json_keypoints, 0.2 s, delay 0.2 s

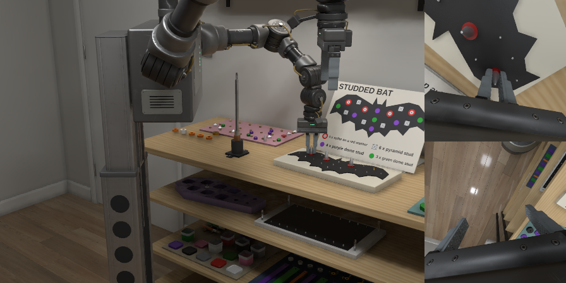R 477 -415 450, 0 0 -100, 0 100 0, 110. L 534 308 46, 0 0 -100, -100 9 0, 13. Base. Camera 286 -1647 679, -6 95 -29, 100 6 -2
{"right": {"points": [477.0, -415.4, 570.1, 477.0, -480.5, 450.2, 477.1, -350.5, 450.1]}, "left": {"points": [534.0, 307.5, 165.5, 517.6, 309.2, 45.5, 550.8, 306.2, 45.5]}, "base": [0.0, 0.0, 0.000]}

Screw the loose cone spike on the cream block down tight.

{"right": {"points": [476.9, -415.7, 570.0, 476.9, -480.8, 450.0, 477.0, -350.8, 450.0]}, "left": {"points": [534.2, 307.8, 166.2, 515.1, 323.0, 46.2, 553.6, 292.7, 46.3]}}
